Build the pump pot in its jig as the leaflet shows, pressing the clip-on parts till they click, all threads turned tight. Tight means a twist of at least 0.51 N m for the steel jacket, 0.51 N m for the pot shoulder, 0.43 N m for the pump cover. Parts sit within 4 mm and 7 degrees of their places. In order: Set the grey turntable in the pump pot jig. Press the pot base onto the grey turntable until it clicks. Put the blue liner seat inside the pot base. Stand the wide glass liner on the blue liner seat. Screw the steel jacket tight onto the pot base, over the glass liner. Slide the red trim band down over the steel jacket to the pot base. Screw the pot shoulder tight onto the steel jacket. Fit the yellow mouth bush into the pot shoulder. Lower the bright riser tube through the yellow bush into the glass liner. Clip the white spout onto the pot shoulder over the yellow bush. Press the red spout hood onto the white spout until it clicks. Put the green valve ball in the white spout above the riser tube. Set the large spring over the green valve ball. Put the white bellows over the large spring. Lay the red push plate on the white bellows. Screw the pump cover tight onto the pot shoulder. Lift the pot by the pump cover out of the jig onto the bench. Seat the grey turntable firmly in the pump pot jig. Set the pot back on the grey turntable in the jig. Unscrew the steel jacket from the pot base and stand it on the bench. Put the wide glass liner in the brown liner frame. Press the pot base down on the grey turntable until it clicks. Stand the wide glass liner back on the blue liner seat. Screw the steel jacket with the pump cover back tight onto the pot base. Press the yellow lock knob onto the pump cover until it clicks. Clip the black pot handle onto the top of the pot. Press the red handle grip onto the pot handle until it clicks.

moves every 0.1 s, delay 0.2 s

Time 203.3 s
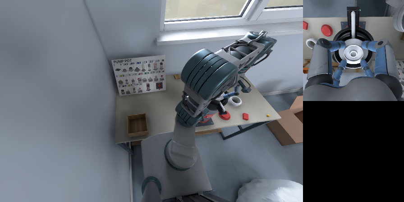C557 R593619341500600500421500561070t500456657i544500658m500545658r455500658e535548299

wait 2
Rt500515496i478500493m500477493r523500493
Rt500507499i488500497m500487497r513500497
Rt500499500i500500499m500499499r501500499
Rt500496500i504500500m500503500r497500500
Rt500495500i505500500m500504500r496500500
Ri505500500m500505500r496500500
Ri502500500m500502500
Rr499500500
R500496500i501500500
R500489500i502500500
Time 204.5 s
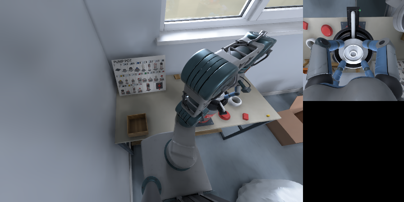C557 R593619341500600500421500561077t500452657i547500657m500548657r451500657e535548299

R500485500i501500500
R500486500
R500490500
hold
hold
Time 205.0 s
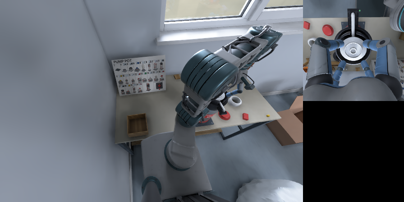C557 R593613341500600500421500561078t500451657i549500657m500548657r451500657e535548298

hold
R504488501500502500500t500505500i495500500m500495500r505500500
R511477504500507500500
R527482509500517500500m500495500
R542495514500528500500t500505500i495500500m500495500r505500500
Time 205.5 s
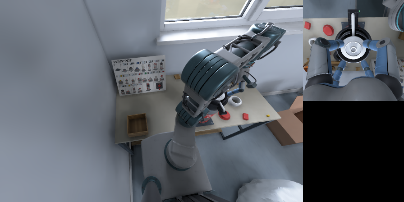C557 R594609341500600500422500563074t500453657i547500657m500547658r453500657e537547300

R548508516500537500500t500502500i497500500r503500500
R545517515500542500500t500507499i489500498m500489498r511500498
R542521513500544499500t500502500i496500499m500495499r504500499
R542523512500545499500t500508498i488500497m500487497r513500497
R542524509501545499500t500498501i503500501m500504501r497500501
